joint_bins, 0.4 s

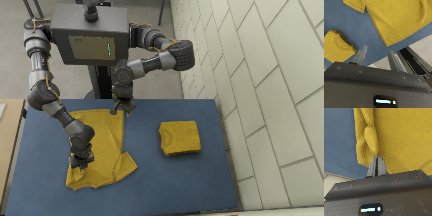R joints 94 -9 -127 52 -63 12 -47, 666 -63 857, 21 -13 -97, -37 91 -20, 4. L joints 127 23 -110 119 -69 28 140, 441 155 1080, 0 0 -100, -71 -70 0, 60. Torso joints 721. Base. Camera 926 159 2075, -44 17 -88, 7 99 15

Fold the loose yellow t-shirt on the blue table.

112 109 129 93 117 123 91 13 128 128 129 128 127 129 128 138 127 128 128 128
